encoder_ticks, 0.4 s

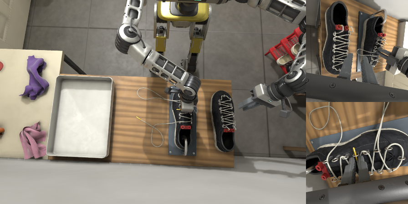R joints 104 8 -109 74 -87 71 156, 548 -1 954, 28 0 -96, -96 0 -28, 8. L joints 108 55 -95 85 -63 69 23, 545 223 1080, 30 -50 -81, -17 -87 47, 20. Torso joints 387. Base. Camera 687 -129 1866, -18 -2 -98, -5 100 -1
3235,2136,807,2893,1063,2851,3823,8,3272,2671,965,3014,1328,2833,2315,20,387,0,0,2048

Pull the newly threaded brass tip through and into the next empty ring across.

3240,2137,809,2896,1066,2856,3824,16,3272,2671,965,3014,1329,2833,2315,20,387,0,0,2048
